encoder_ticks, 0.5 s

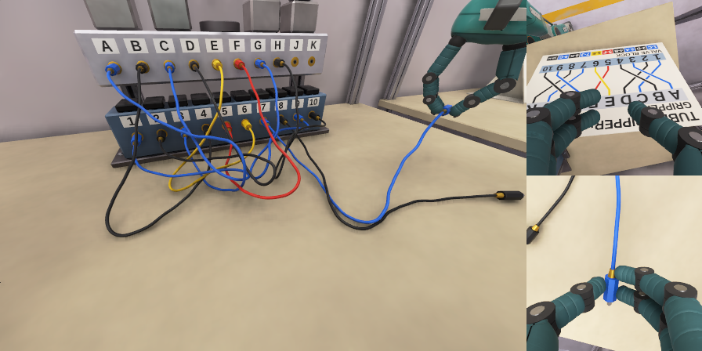R joints 107 100 -110 111 100 -68 -1, 393 -435 113, 7 -1 -100, 88 48 5, 8, tips 0 -16 145, 12 9 146, -12 8 146. L joints 88 117 -46 109 121 -115 -83, 264 454 363, -1 1 -100, 30 95 1, 27, tips 0 22 146, 12 -21 147, -12 -21 147. Torso joints 480. Base. Head -20 35. Camera 190 -30 200, 77 -28 -58, -34 -94 0
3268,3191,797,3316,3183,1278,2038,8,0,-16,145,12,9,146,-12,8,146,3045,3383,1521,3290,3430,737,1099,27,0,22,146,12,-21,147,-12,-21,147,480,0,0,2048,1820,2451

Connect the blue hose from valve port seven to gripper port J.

3383,3073,828,3224,3332,1245,1646,0,0,-5,140,12,0,142,-12,-2,142,3027,3392,1549,3288,3437,737,1096,27,0,22,146,12,-21,146,-12,-22,146,477,0,0,2048,1819,2451
